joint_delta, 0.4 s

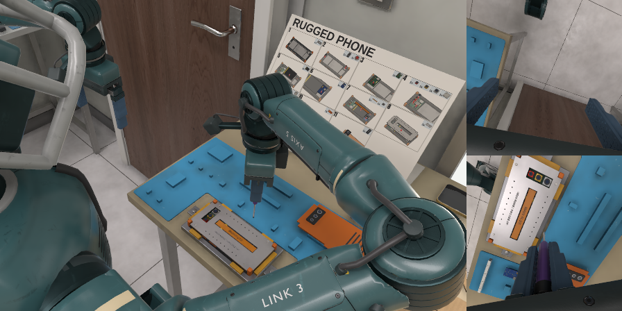R joints 118 35 -104 109 -68 85 -58, 407 -114 961, 0 0 -100, 79 62 1, 14. L joints 133 62 -107 128 118 -97 73, 318 239 1004, 1 2 -100, -15 99 2, 110. Torso joints 290. Base. Camera 15 -400 1495, 55 49 -68, 68 -73 3

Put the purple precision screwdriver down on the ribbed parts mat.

R526639451498477532535486 L499500500501499500500500 B500500500
